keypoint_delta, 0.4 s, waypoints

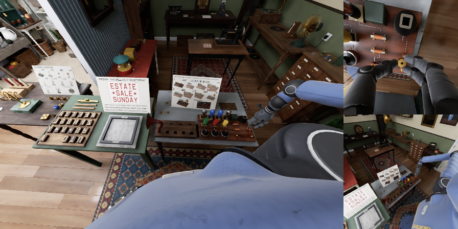R 615 761 441, -1 100 -1, 100 1 5, 12, tips 0 -18 176, 15 17 178, -15 15 177. Base. Head -20 54. Camera 883, -1 81 58, 100 1 0

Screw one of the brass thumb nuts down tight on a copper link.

R510531497514500502489499500t500508497i500492497m500496499 B500500500
